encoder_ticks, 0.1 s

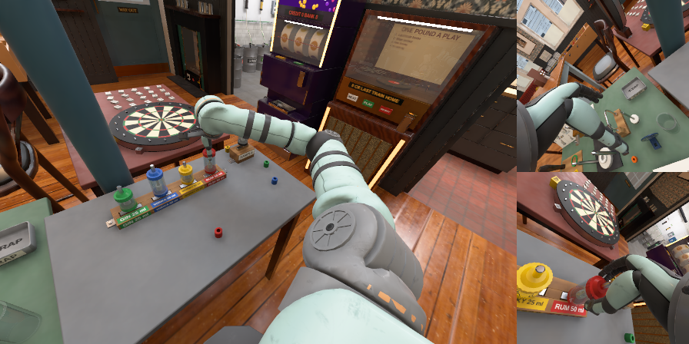R joints 46 75 -30 105 81 -105 102, 538 -406 122, -1 -1 -100, 82 -57 -1, 47, tips 13 9 104, 18 69 106, 4 68 105. L joints 97 75 -61 113 109 -101 93, 516 205 284, 0 0 -100, -100 0 0, 81, tips 13 10 103, 18 -89 104, 3 -90 105. Torso joints 234. Base. Head -52 37. Camera 118 -69 516, 40 -63 -67, -78 -61 11
2575,2896,1711,3246,2974,853,3209,47,13,9,104,18,69,106,4,68,105,3149,2900,1356,3334,3284,902,3103,81,13,10,103,18,-89,104,3,-90,105,234,0,0,2048,1452,2470

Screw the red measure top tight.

2478,2919,1815,3228,2993,1081,2793,48,12,9,104,18,69,106,4,68,105,3148,2899,1356,3333,3283,902,3103,81,13,10,103,18,-89,104,3,-90,105,234,0,0,2048,1452,2470
